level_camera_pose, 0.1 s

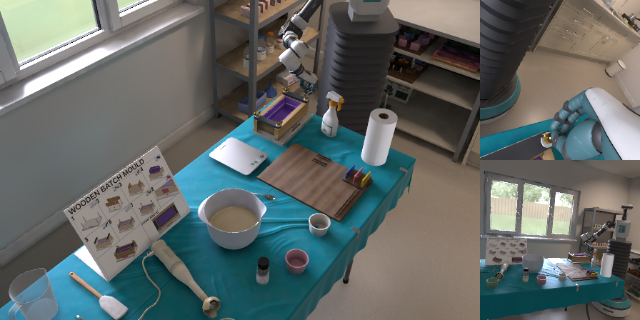R 321 1295 1918, 0 100 0, 99 0 12, 0, tips 16 44 121, 23 55 124, 6 55 122, -10 40 62, -21 40 56. Base. Camera 1434, 0 67 74, 100 0 0
R580824730500600500599500512000t500500500i500500500m500500500r500500500l500500500 B500500500

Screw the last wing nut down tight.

R580824730500600500599500512012t499489504i501506502m501506503r500500502l500499503
